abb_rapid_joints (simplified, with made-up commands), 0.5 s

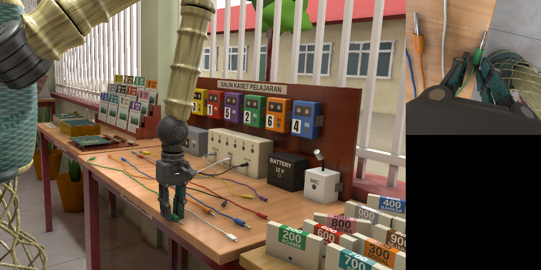R joints 132 24 -23 139 -13 12 90, 381 -431 19, 0 0 -100, -94 35 0, 26. Torso joints 690. Base. Camera -325 -1123 425, 76 63 -18, 64 -76 3
MoveAbsJ [132.1,23.7,-23.2,139.4,-12.8,11.9,90.2], v10, fine, tool0;
g_MoveTo 26.0;
Set_torso [689.7];
Set_base [0.0,0.0,0.0];

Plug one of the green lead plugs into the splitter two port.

MoveAbsJ [131.8,23.9,-23.1,139.3,-12.8,12.1,90.0], v10, fine, tool0;
g_MoveTo 0.1;
Set_base [0.1,0.0,0.0];
